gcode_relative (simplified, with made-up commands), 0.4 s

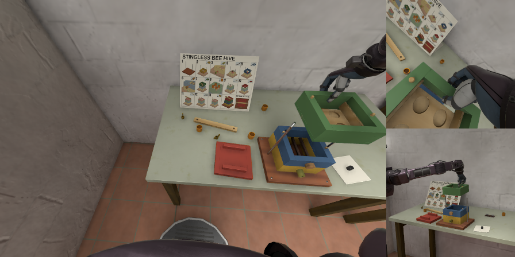R 552 -416 308, -28 0 -96, 96 1 -28, 17, tips 12 25 104, 20 54 105, 5 54 105, -9 36 47, -18 35 43. Base. Camera 125 3 646, 60 5 -80, 8 -100 0

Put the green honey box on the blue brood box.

G91 G1 X0.0 Y0.1 Z-50.0 A0.0 B0.5 C0.0 S1.2
